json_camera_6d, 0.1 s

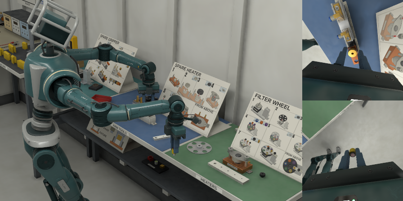R 100 204 2005, -1 91 42, 34 40 -85, 20. L -16 20 2573, -2 90 43, 99 -6 16, 34. Base. Camera 1193, 1 -91 -42
{"right": {"position": [0.100, 0.204, 2.005], "rotation": [0.939, -0.136, 0.317, 0.345, 0.398, -0.850], "gripper": 0.020}, "left": {"position": [-0.016, 0.020, 2.573], "rotation": [-0.164, -0.427, 0.889, 0.986, -0.056, 0.155], "gripper": 0.034}, "base": [0.000, 0.000, 0.000]}

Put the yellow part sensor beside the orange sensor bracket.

{"right": {"position": [0.100, 0.204, 2.005], "rotation": [0.939, -0.136, 0.317, 0.345, 0.398, -0.850], "gripper": 0.000}, "left": {"position": [-0.016, 0.020, 2.573], "rotation": [-0.553, -0.364, 0.750, 0.833, -0.223, 0.506], "gripper": 0.035}, "base": [0.000, 0.000, 0.000]}
